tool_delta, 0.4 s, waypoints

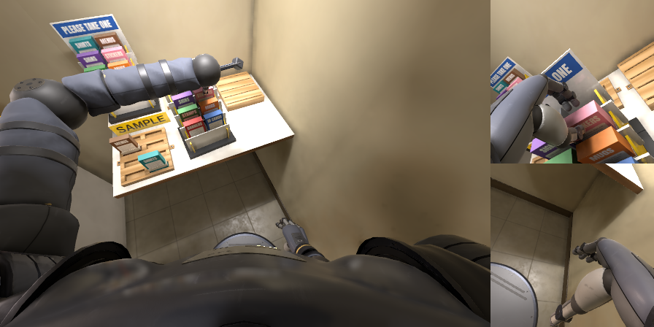R 141 686 59, -11 99 -6, -9 5 99, 96, tips 15 -12 123, 21 106 124, 4 106 125, -13 107 122, -28 104 102. L -162 390 557, -17 94 29, 43 33 -84, 30, tips 14 -23 125, 24 -68 125, 6 -69 125, -10 -43 56, -22 -41 51. Base. Camera 1436, 0 87 50, 100 0 0

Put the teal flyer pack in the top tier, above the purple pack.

R500500500i500500500r500500500 L457513483512494527507t501503500i500495500m500496500r500502506l500501504 B500500500
